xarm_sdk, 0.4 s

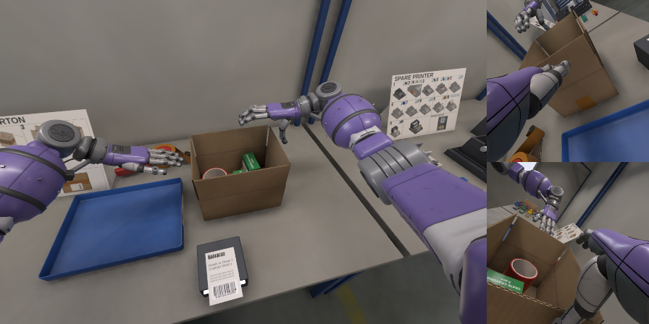R 561 -200 226, 10 49 -87, 17 85 50, 96, tips 15 -36 106, 21 130 107, 4 131 108, -13 131 104. L 517 159 164, 2 -14 -99, -15 98 -14, 30, tips 55 -104 75, 27 -143 97, 4 -153 102, -17 -145 97. Base. Head -14 45. Camera 97 -20 605, 68 -17 -71, -25 -97 0
right.set_servo_cartesian([561.0, -199.7, 225.7, 150.0, -0.1, 168.6])
right.set_gripper_position(850)
right.move_thumb(15.1, -36.2, 106.2)
right.move_index(21.2, 130.2, 106.9)
right.move_middle(4.5, 130.8, 108.4)
right.move_ring(-12.7, 131.1, 104.1)
left.set_servo_cartesian([516.6, 159.3, 163.6, -171.8, -0.3, -171.4])
left.set_gripper_position(262)
left.move_thumb(55.1, -103.7, 74.6)
left.move_index(26.8, -143.2, 97.1)
left.move_middle(4.4, -153.4, 102.3)
left.move_ring(-17.4, -144.8, 97.2)
base.move(0.0, 0.0, 0.0)
head.move(-14.2, 45.5)

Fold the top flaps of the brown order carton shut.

right.set_servo_cartesian([561.2, -167.2, 221.8, 150.6, -0.2, 168.6])
right.move_thumb(15.1, -36.3, 106.1)
right.move_index(21.1, 130.1, 107.0)
right.move_ring(-12.8, 131.2, 104.0)
left.set_servo_cartesian([514.2, 126.4, 162.4, -172.3, -0.1, -171.4])
left.move_index(26.4, -142.5, 97.3)
left.move_middle(4.4, -153.4, 102.2)
left.move_ring(-17.8, -144.4, 97.8)
base.move(0.0, 0.1, 0.0)
